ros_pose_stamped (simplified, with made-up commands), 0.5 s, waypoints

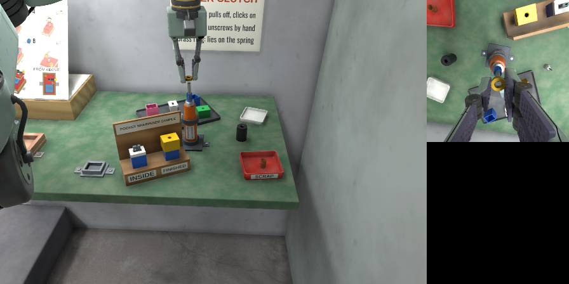R 723 51 974, 0 0 -100, -66 75 0, 17. Base. Camera 131 -399 1290, 69 44 -58, 54 -84 1
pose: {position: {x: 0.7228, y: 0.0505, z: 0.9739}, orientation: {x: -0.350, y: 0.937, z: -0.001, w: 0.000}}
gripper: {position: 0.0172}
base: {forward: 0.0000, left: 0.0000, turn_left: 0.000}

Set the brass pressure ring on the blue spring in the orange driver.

pose: {position: {x: 0.7230, y: 0.0494, z: 0.9454}, orientation: {x: -0.350, y: 0.937, z: -0.001, w: 0.000}}
gripper: {position: 0.0127}
base: {forward: -0.0007, left: 0.0000, turn_left: 0.000}
